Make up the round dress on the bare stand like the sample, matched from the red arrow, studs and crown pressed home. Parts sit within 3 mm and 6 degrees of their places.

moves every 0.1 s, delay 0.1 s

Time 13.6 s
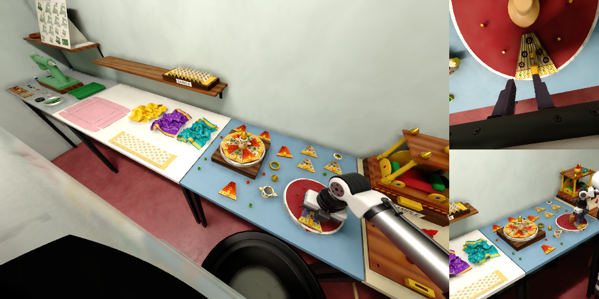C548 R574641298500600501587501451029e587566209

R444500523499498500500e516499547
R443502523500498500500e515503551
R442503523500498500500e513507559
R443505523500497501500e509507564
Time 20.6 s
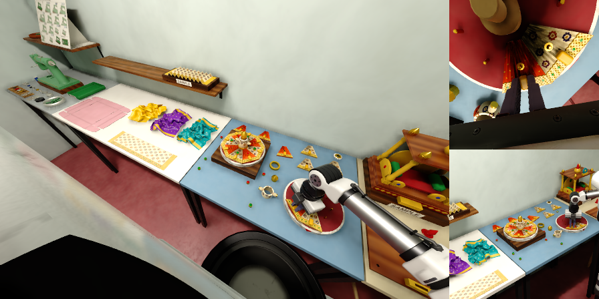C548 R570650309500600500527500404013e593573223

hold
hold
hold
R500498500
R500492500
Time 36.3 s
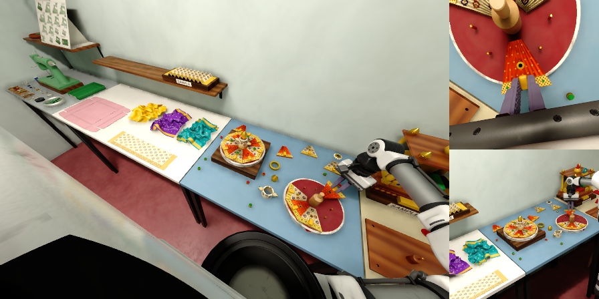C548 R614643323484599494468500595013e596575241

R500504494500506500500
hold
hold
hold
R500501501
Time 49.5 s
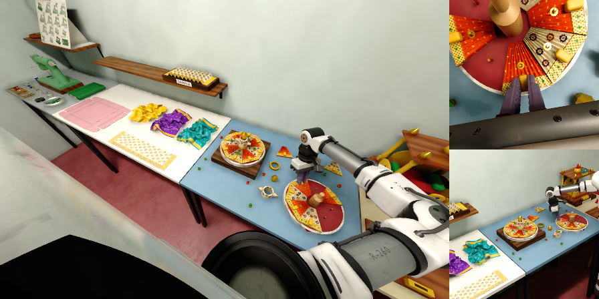C548 R585650337508595470404500473013e593574268

hold
hold
hold
R500497500
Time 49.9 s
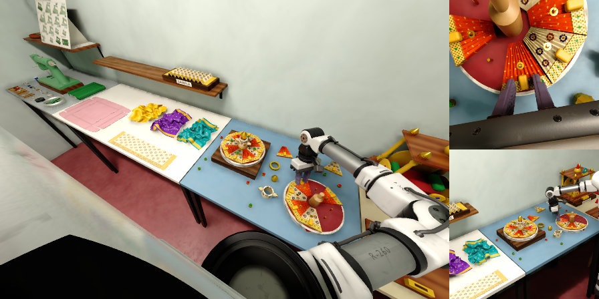C548 R585650337508595470404500473029e593574268

R500489500
R505481500501502500500e501488495
R515475500503506500500e501485491
R527479500505512501500e502489487
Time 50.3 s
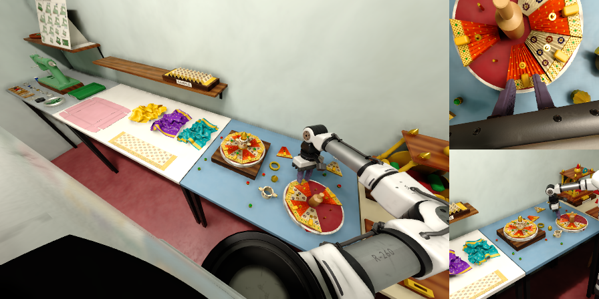C548 R587646337508595471403500475029e593572267

R538490500507517501500
R547499500509521501500
R549506500510522500500
R550508500509522499500e502509487
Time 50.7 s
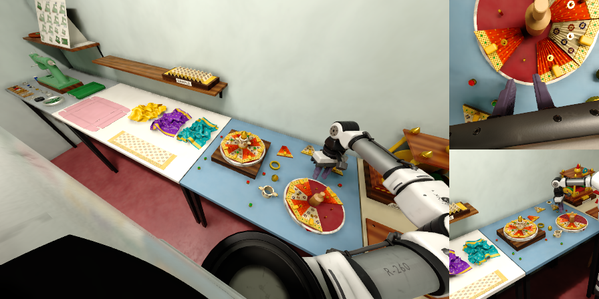C548 R604640337499598481400500502029e595569260

R550509500509521498500e502509490
R548510500509521497500e501509493
R544512500508519497500
R537511501507515497500
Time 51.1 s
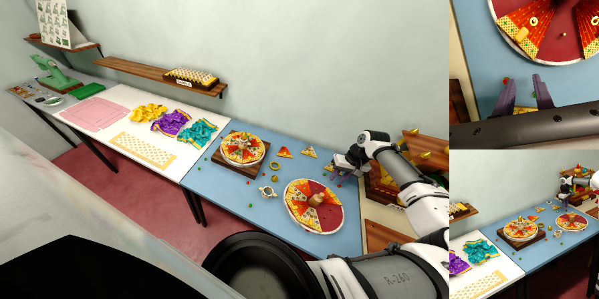C548 R624645337498600494405500533029e595574256

R525508501505510497500
R513506500502506498500
R505503500
hold
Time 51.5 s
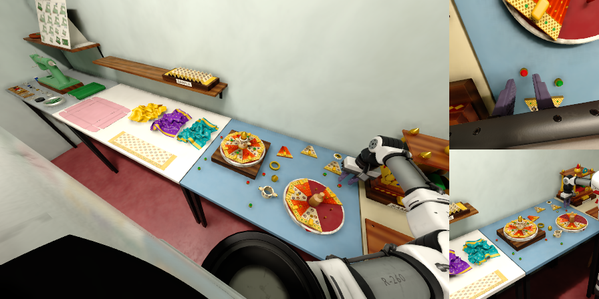C548 R634648337500600500411500545029e595578256

hold
R499505500500502500500
R499511500501504500500
R499518500501504500500
R500520499e500507502
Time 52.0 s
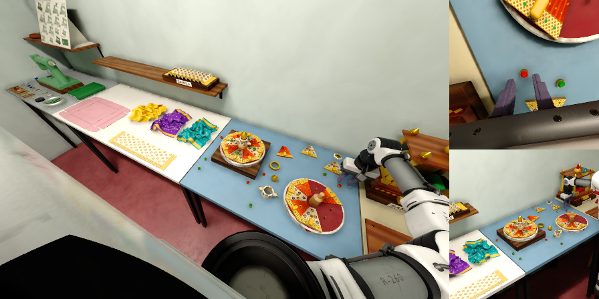C548 R633651337500600500412500548029e595580256

R500516500
R500510500
R499505500
hold
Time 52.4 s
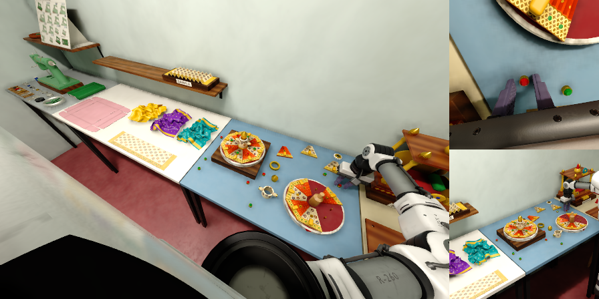C548 R633657337500600500413500549029e595582257

hold
hold
R500500500500500500471
hold
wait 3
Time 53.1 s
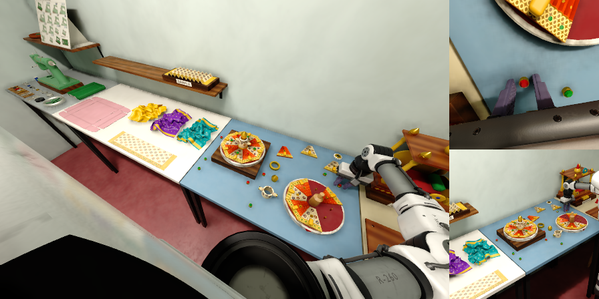C548 R633658337500600500413500549016e595583256

hold
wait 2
R500496500
R499488499499501500500
R492479494499505500500
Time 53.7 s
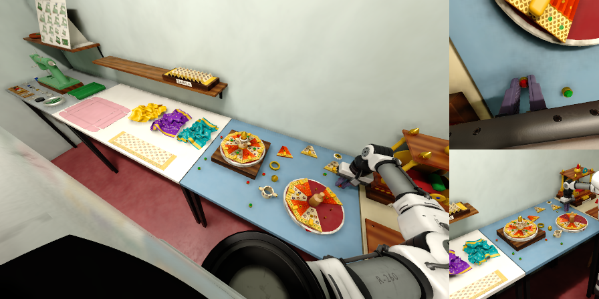C548 R633657337500600500413500549015e595582256

R480471487500512500500
R469470479500519501500e502479464
R461474474500525501500
R458483472500527501500
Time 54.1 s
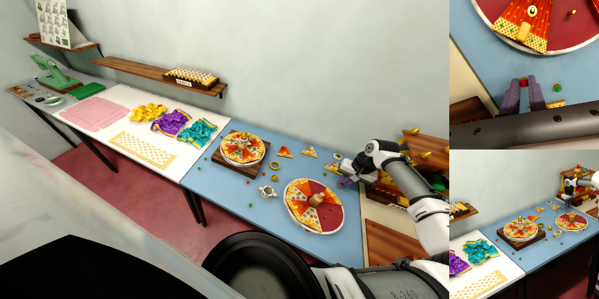C548 R624646331501600500425500566015e596574243

R458493472500526501500
R467502477499521501500
R480510486499513501500e498500487
R491511494500506501500
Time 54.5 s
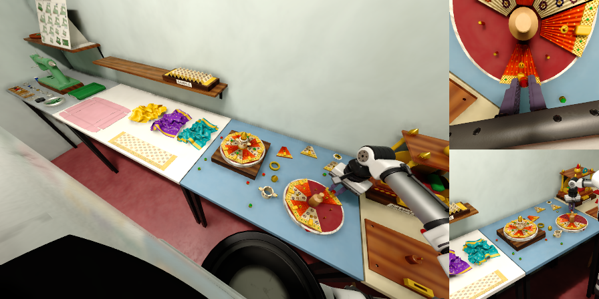C548 R609643320501600500451501587015e595573232

R497506498
hold
hold
hold
